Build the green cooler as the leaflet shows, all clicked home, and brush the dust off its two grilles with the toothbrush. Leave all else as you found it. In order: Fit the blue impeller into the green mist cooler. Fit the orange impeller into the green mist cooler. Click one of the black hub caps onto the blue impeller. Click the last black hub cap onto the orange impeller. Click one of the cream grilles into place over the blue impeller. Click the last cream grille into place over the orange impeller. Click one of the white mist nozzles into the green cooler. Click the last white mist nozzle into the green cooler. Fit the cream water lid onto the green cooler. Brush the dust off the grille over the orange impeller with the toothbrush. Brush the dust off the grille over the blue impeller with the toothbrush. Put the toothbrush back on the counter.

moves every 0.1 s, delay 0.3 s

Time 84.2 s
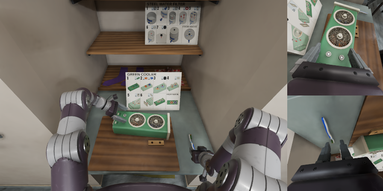C543 R572688332502577564400500503032e572574296 L472674384575566499498500400089e436589334

R505519503
R502516503
R500509502
hold
hold
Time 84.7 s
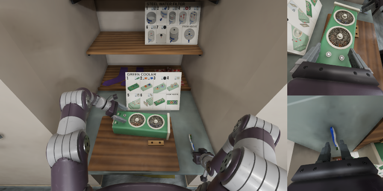C543 R578701335502577564400500503032e579588300 L472674384575566499498500400089e436589334

hold
hold
R500499499500500500468
hold
hold
hold
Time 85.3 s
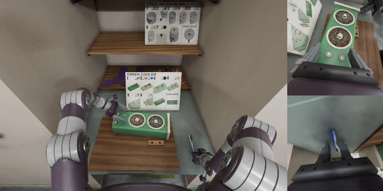C543 R578702336502577564400500503032e579589301 L472674384575566499498500400089e436589334

R499491500
R496476500501500502500
R488469500501501506500
R476471501502503513500
R467475503504504517500
